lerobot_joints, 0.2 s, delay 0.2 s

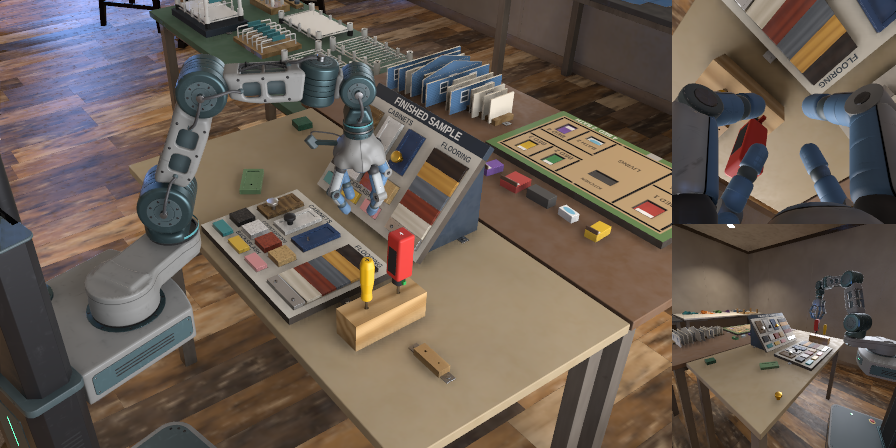R joints -14 58 14 84 0 79 -32, 506 -238 262, 2 -2 -100, 98 -20 3, 54, tips 0 -37 157, 36 0 157, 0 36 157, -37 0 157. Torso joints 575. Base. Camera -488 -1103 1137, 59 56 -58, 68 -73 -1
{"j1.pos": -13.6, "j2.pos": 57.9, "j3.pos": 14.4, "j4.pos": 84.5, "j5.pos": -0.1, "j6.pos": 79.3, "j7.pos": -32.5, "grip.pos": 34, "thumb_x.pos": 0.0, "thumb_y.pos": -36.6, "thumb_z.pos": 157.1, "index_x.pos": 35.9, "index_y.pos": 0.0, "index_z.pos": 156.8, "middle_x.pos": 0.0, "middle_y.pos": 36.5, "middle_z.pos": 157.1, "ring_x.pos": -36.5, "ring_y.pos": 0.0, "ring_z.pos": 156.9, "t1.pos": 574.9, "forward.pos": 0.0, "left.pos": 0.0, "turn_left.pos": 0.0}

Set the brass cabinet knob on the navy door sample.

{"j1.pos": -26.8, "j2.pos": 58.9, "j3.pos": 5.3, "j4.pos": 98.2, "j5.pos": 1.1, "j6.pos": 75.1, "j7.pos": -22.8, "grip.pos": 34, "thumb_x.pos": 0.0, "thumb_y.pos": -36.7, "thumb_z.pos": 157.1, "index_x.pos": 35.7, "index_y.pos": 0.0, "index_z.pos": 156.8, "middle_x.pos": 0.0, "middle_y.pos": 36.1, "middle_z.pos": 157.2, "ring_x.pos": -36.1, "ring_y.pos": 0.0, "ring_z.pos": 157.0, "t1.pos": 574.9, "forward.pos": 0.0, "left.pos": 0.0, "turn_left.pos": 0.0}
